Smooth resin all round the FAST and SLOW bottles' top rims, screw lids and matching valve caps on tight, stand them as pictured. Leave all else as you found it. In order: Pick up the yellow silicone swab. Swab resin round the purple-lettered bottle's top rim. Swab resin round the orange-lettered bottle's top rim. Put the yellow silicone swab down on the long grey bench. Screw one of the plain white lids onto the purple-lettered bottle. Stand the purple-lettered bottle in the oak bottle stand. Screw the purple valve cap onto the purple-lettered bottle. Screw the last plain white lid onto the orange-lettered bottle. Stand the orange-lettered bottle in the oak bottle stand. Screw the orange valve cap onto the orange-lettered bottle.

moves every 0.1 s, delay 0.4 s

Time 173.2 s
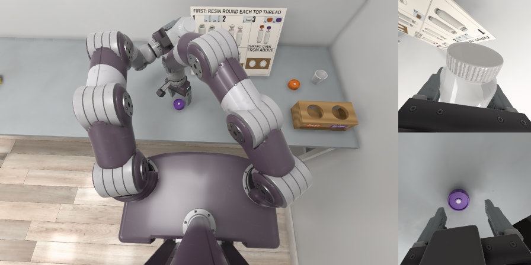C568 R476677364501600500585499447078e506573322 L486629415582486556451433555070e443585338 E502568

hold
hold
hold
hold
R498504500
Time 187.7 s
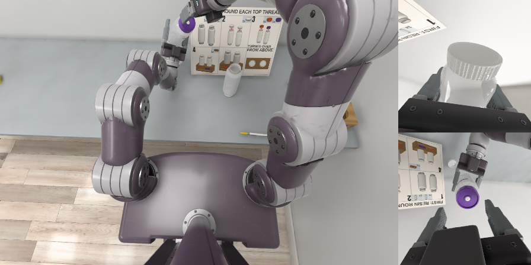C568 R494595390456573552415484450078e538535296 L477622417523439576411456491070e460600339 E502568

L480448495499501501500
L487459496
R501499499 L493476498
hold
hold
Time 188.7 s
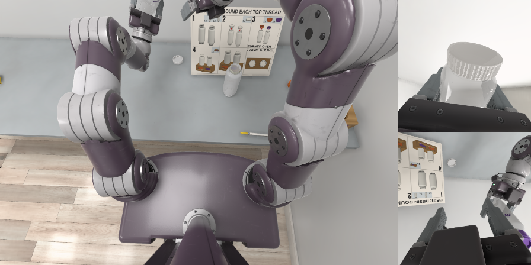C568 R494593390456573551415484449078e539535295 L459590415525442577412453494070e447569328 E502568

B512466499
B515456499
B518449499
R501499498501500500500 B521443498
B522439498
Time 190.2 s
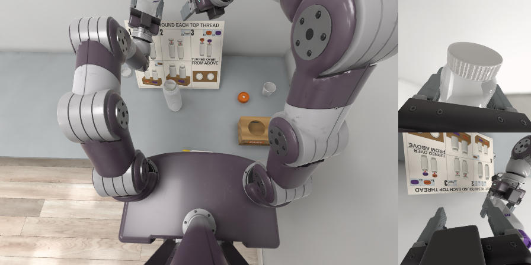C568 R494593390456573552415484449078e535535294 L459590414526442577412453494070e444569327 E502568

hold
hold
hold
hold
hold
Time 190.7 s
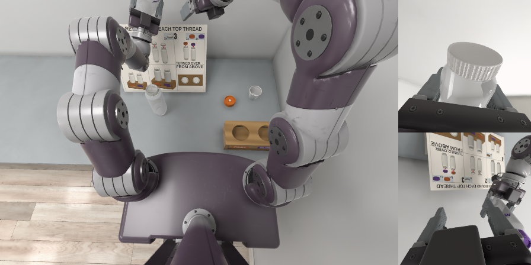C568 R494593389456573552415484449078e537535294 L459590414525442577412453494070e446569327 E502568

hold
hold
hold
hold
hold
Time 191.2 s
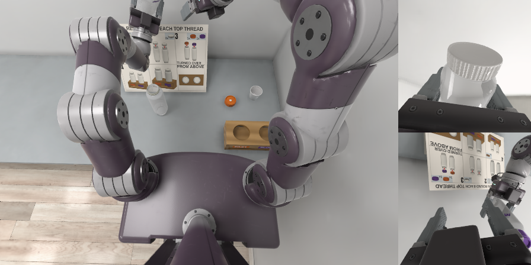C568 R494593390456573552415485449078e539535295 L459590415525442577412453494070e448569328 E502568

hold
hold
hold
hold
hold
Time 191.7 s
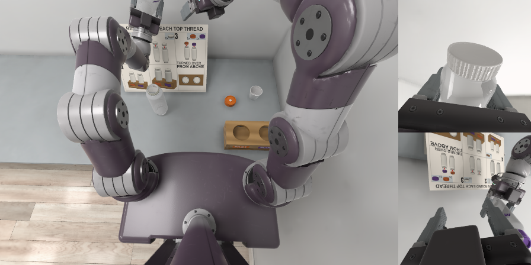C568 R494593390456573552415485449078e539535295 L459590415525442577412453494070e448569328 E502568

hold
hold
hold
hold
hold
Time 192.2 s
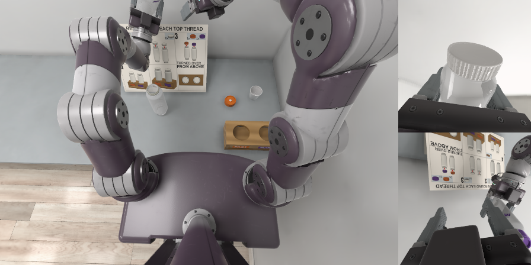C568 R494593390456573552415485449078e539535295 L459590415525442577412453494070e447569328 E502568

hold
hold
hold
hold
hold
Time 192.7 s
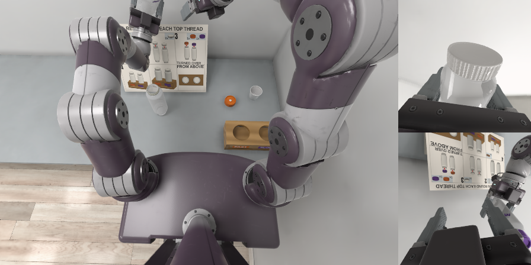C568 R494593390456573552415485449078e539535295 L459590415525442577412453494070e447569328 E502568

hold
hold
hold
R501489497503500502500
R500477494506500505500
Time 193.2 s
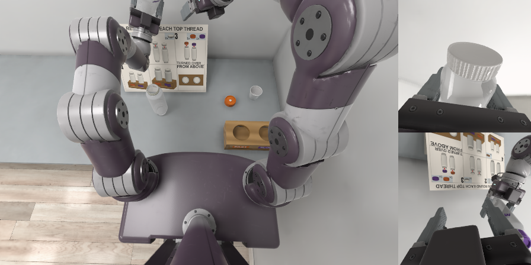C568 R494593390456573552415485449078e539535295 L459590415525442577412453494070e447569328 E502568

R500459489511501509500
R500445486515501512500 L502499497500500501500
R501437484517501513500 L509502492499500504500
R501439485517501513500 L519506486497500509500
R500452488513501511500 L533511477496501517500
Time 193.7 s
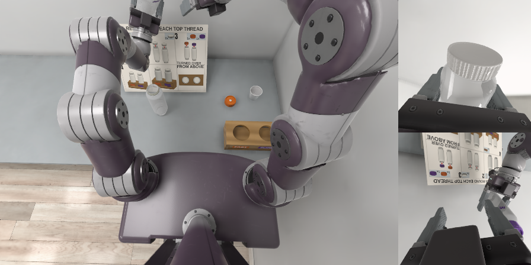C568 R494587388452568556416483449078e540533291 L459590414525442577412453494070e447569328 E502568

R500467492509500507500 L545516468496503523500
R500484496504500504500 L552520463498505527500
R500494498 L555521460500507529500
L556521459503509529500
L556520458507511528500
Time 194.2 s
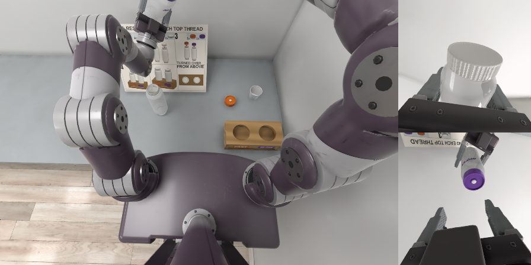C568 R494559382442539572419480445078e545529274 L469594408535451580421438497070e449566325 E502568

L556520456510513528500
L556521456512515527500
L555520456515517526500
L554520455517518524500
L554520454520519522500
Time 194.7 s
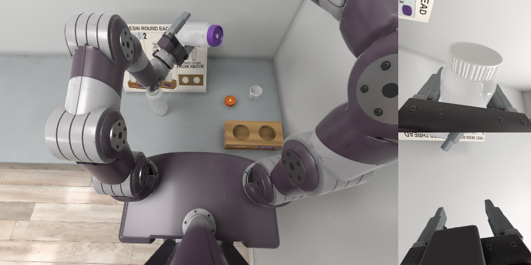C568 R494556381441536572419479445078e545529273 L497605387565472571461408500070e456559317 E502568

L554520454523521521500
L553520454526522519500
L552519453528523516500
L551519452531524513500
L551520452533526510500
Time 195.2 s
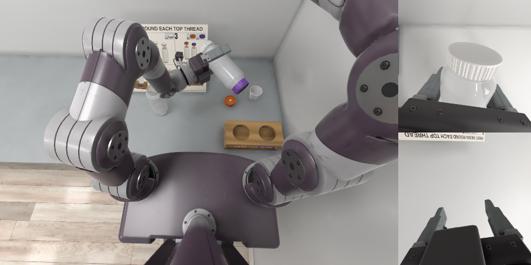C568 R494556381441536572419479445078e545529273 L525616364591489541500403475070e464559313 E502568

L550520452535526507500
L550519453536526504500
R500499498 L549519453538527500500
L547519454539527497500
L540517460534523495500
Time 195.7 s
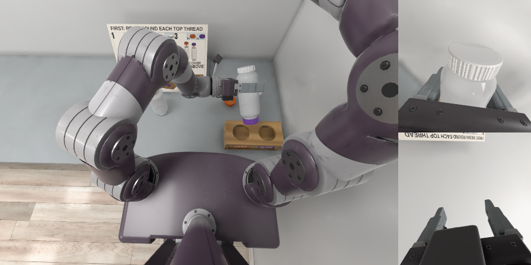C568 R494556381441536572419479445078e545529273 L552626340600502497500432427070e476564313 E502568

L532513469527518495500
L519508480517512496500
L508502491508506498500
L501500497503502499500
hold
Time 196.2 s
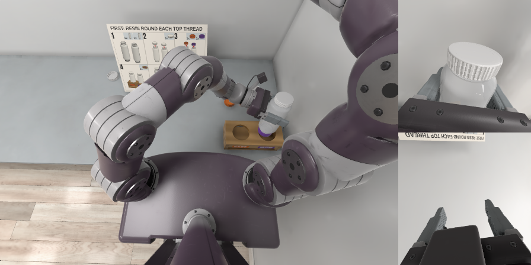C568 R494556381441536572419479445078e544529273 L576636318590514459461488409070e491574311 E502568

L499499499
hold
hold
hold
R498499498 L498499499
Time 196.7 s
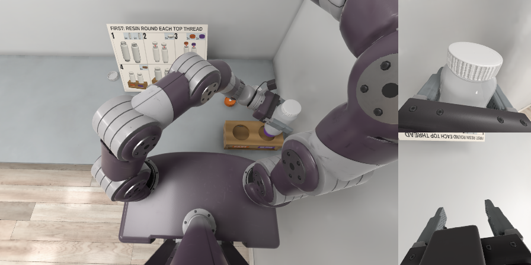C568 R494556381441536572419479445078e545529273 L580638315587516453453500412070e496577311 E502568

R497499498
hold
hold
hold
hold
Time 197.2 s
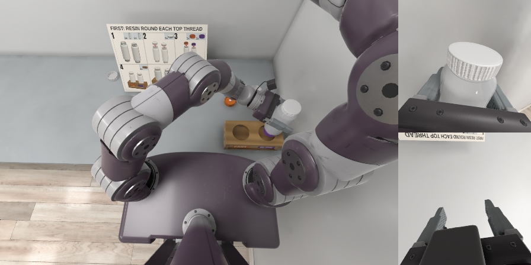C568 R494556381441536572419479445078e545529273 L579638315587516454453500412070e496577311 E502568

hold
hold
hold
hold
hold
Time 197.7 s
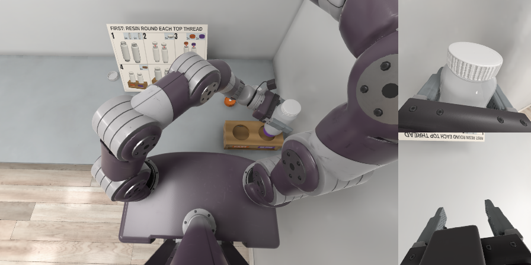C568 R494556381441536572419479445078e544529273 L579638315587516454453500412070e495577311 E502568

hold
hold
L498503498
L496508498
L496515498
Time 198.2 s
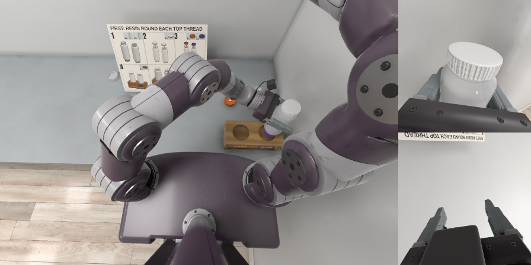C568 R494556381441536572419479445078e544529273 L579638315587516454453500412070e495577311 E502568

L497521498
L498524498
L499524499
L499521499501499500500
L499519499
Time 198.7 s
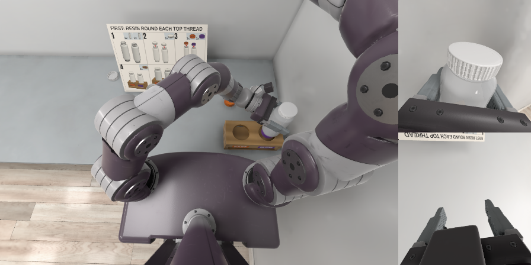C568 R494556381441536572419479445078e545529273 L578643315587516453453500412070e496579311 E502568

L499514499
L499510499
L499505499
hold
hold
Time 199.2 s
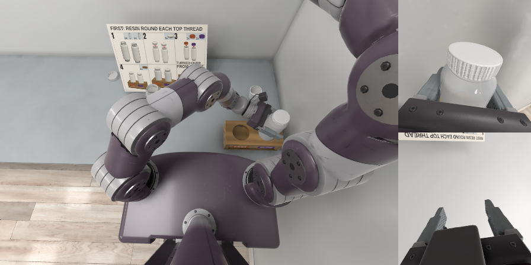C568 R494556381441536572419479445078e544529273 L578653315587516454453501412070e498588313 E502568

hold
hold
L499502499
L499504499
L499505499
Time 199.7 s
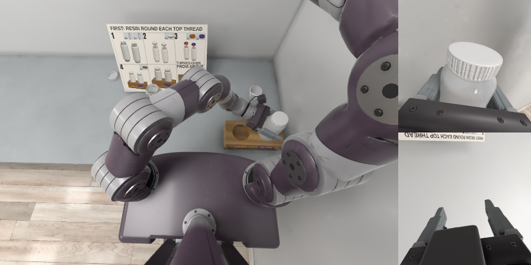C568 R494556381441536572419479445078e544529272 L578656315587516454454501411070e499590314 E502568

L499505499
L499504499
L499504499
L499505499
L499499499
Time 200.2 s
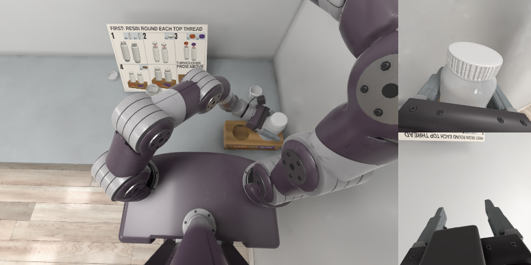C568 R494556381441536572419479445078e544529273 L578658315587516454453501412070e499592314 E502568

hold
hold
hold
hold
hold
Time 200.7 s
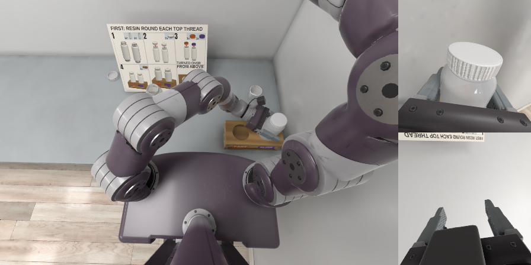C568 R494556381441536572419479445078e545529273 L578659315587517454454501411070e499593315 E502568

hold
hold
hold
hold
L499499499500500500522
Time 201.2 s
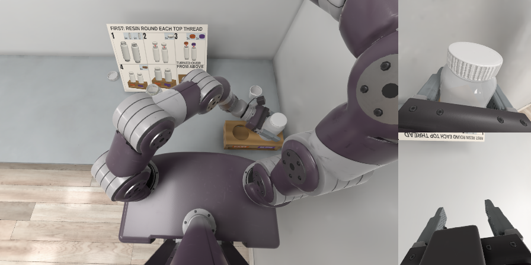C568 R494556381441536572419479445078e545529273 L578659315587516454454501411070e499593314 E502568

hold
hold
hold
hold
hold
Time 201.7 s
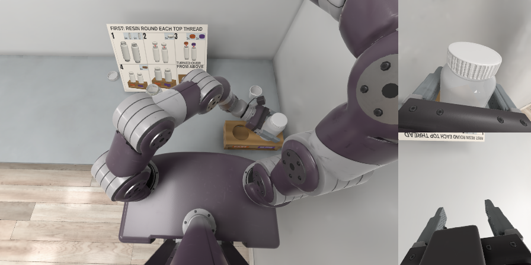C568 R494556381441536572419479445078e544529273 L578659315587516454454500411092e499593314 E502568

L498499499
L494498501
L488496505
L476492511
L465490517500499502500
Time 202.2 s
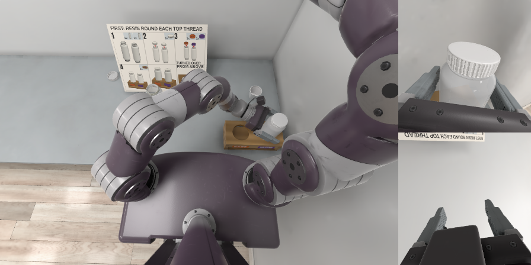C568 R494556381441536572419479445078e544529273 L578659315587516454454500411092e499593314 E502568

L454489521498498506500
L447488523497496509496
L443487524496494512500
L441488525496493514500
L440488526495493515500
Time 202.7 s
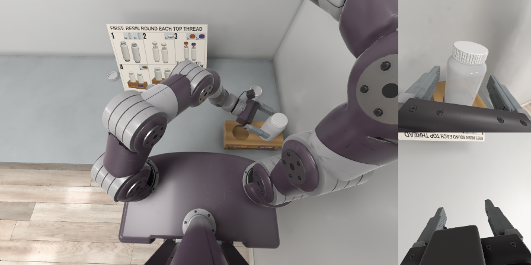C568 R494556381441536572419479445078e544529273 L569657319588517455454500411092e493589317 E502568

L440487526495493515500
L440487526496492514500
L439487526496492513496
L439487526496492513500
L440487526496492513497
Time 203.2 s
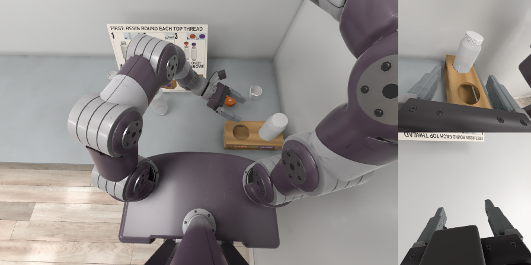C568 R494556381441536572419479445078e545529273 L537650334587535464468483407088e474573320 E502568

L440487526497491512500
L439488526497491512500
L439488527497490512500
L439489527497490512497
L439490527497490511500
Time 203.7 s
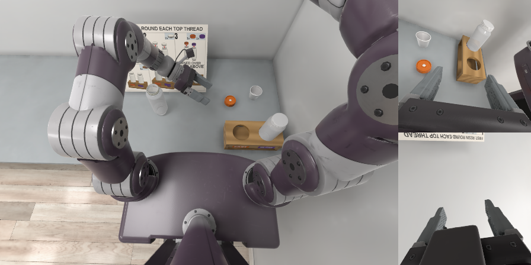C568 R494556381441536572419479445078e545529272 L505643348581552474488471405084e456562319 E502568

L438491527498489511500
L438492527498488511500
L438493527498488511500
L438495527498488511500
L438497528498487512496
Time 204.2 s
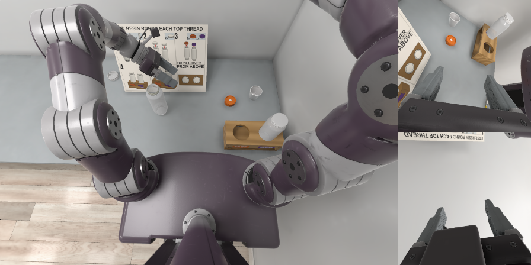C568 R494556381441536572419479445078e545529272 L473638363574566485511466407081e443558318 E502568

L438499528499486512500
L437502528499485511500
L437506527500484511500
L438510528500482511500
L439516528501481512500
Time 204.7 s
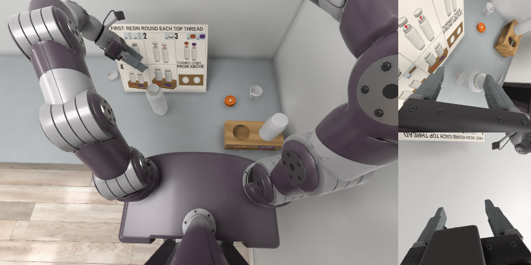C568 R494556381441536572419479445078e545529272 L444636376563577496535466413077e430561321 E502568

L441523527502480512500
L445531524503479512500
L451539522503478511500
L460548519504478511500
L468555515505479510500
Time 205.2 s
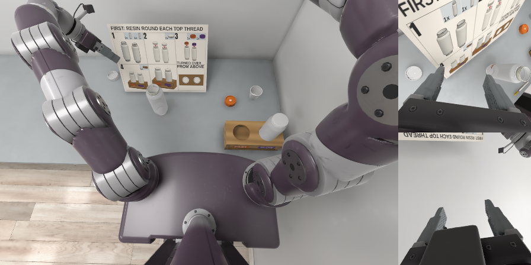C568 R494556381441536572419479445078e545529272 L411640391546588511565475428077e418572326 E502568

L479553510505481509500
L487544506504485507500
L494529502503490505500
L498514500502495503500
hold
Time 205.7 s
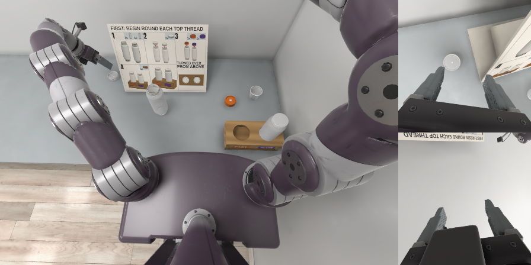C568 R494556381441536572419479445078e545529272 L386666402520593529591493460077e411588330 E502568

hold
L501499500
hold
hold
hold
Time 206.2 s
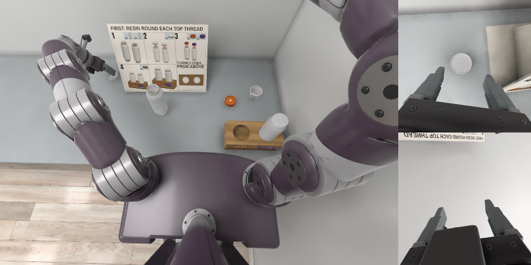C568 R494556381441536572419479445078e545529272 L384676403511593534596499471077e411593330 E502568

hold
L502498499
L503498499
hold
hold
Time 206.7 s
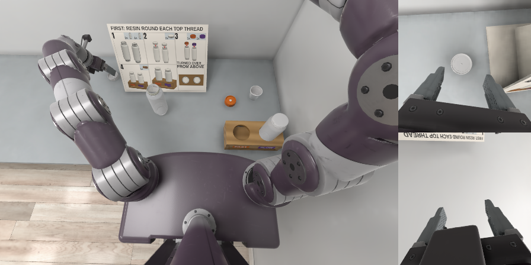C568 R494556381441536572419479445078e545529272 L384677403511593534596499471077e412593330 E502568

hold
L500503501
L499510504
L498519508
L498525511
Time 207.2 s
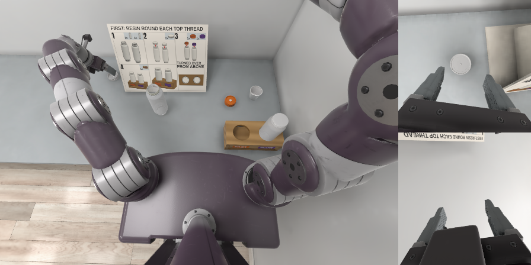C568 R494556381441536572419479445078e545529272 L384676403511593534596500471077e412593330 E502568

L500527511501499501500
L502525510
L503517507
L502509503
L501503500
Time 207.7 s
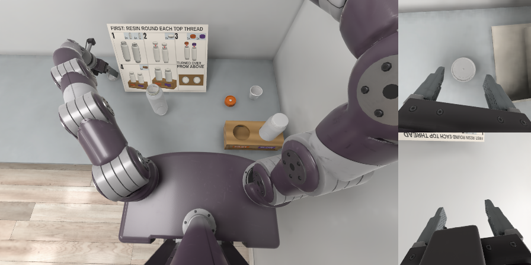C568 R494556381441536572419479445078e545529272 L383686407511594534596499471077e411603333 E502568

L501500499
hold
L501498499500500500460
L501499499500500500460
L501499499500500500460
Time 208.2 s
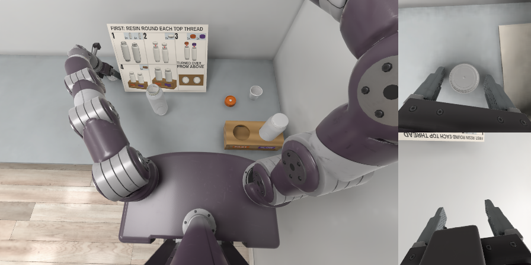C568 R494556381441536572419479445078e545529272 L384693410510593534596500471077e411614334 E502568

L501499499500500500490
L501499499500500500490
L501499499500500500490
hold
hold
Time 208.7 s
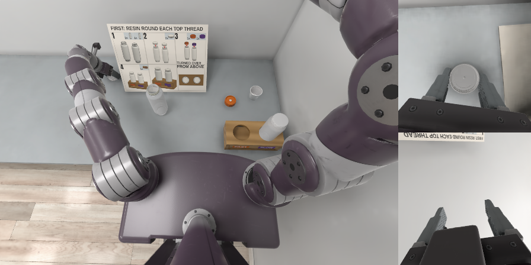C568 R494556381441536572419479445078e545529272 L384693410510593534596500472054e411614334 E502568

hold
hold
hold
hold
hold
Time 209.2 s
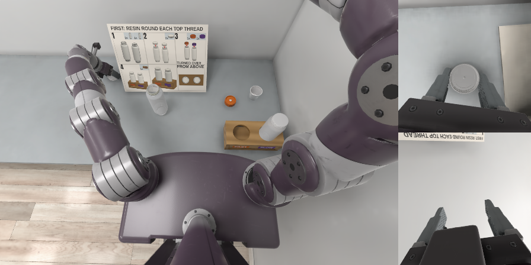C568 R494556381441536572419479445078e545529272 L384693410510593534596500472054e411615334 E502568

R498507493498499501500 L501493498
R494517486496497502500 L502485496500499498500
R489532476492495503500 L503471490500496491500
R485543467489493504500 L507461481498492482500
R482550463487492505500 L513452470496488472500
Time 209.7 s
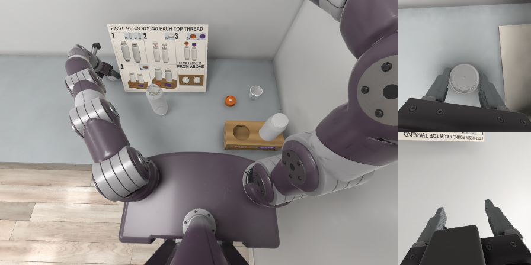C568 R494557381441536572419479445078e545529272 L384693410510593534596500472054e411615334 E502568

R481553461486492505500 L519449461493485464500
R481553461486492504500 L526450455490485461500
R482554461486492503497 L533452453487486461500
R482554461485492503497 L538456452485488462500
R482554461485492503497 L542459451483490463500
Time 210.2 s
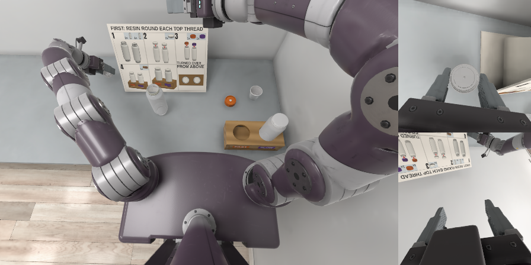C568 R486577367431543558427463442078e546529270 L387675401532588534595471486054e407600330 E502568

R482553461485492503500 L544463451481493465500
R482552461485492502500 L546466452480495466500
R484548464486493502500 L549470452479497467500
R487541469488494501500 L551474453478500468500
R492526479492496501500 L553478454477502469500
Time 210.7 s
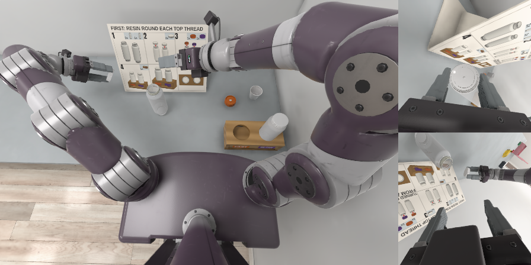C568 R476606347422551536438445444075e543531277 L405653377575560529556420521054e402583319 E502568

R496513489 L554481456477504470500
R500504495499499500500 L555484457477507472500
L555488458477509473500
L553493462477510475500
L548496467479510477500
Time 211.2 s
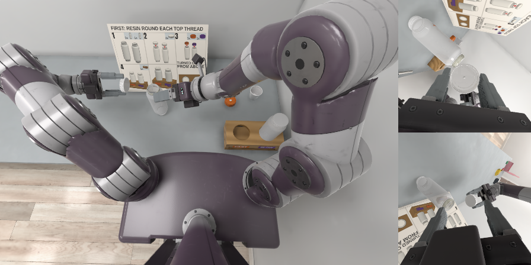C568 R469625333418555518444433451075e535537289 L428641356595524518511415552054e405575314 E502568

L535498476485508484500
L522499485491506491500
L510500493496503496500
hold
L501499498
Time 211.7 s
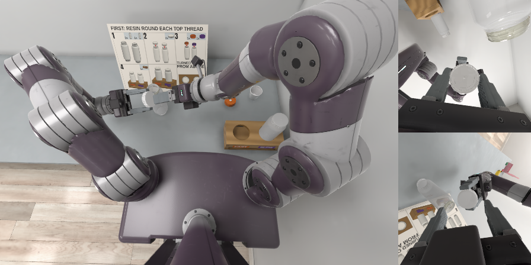C568 R468627332418555517445433451075e534537290 L457635335598479503486447584054e410580319 E502568

hold
hold
hold
R502499499
R503499499 L501500500
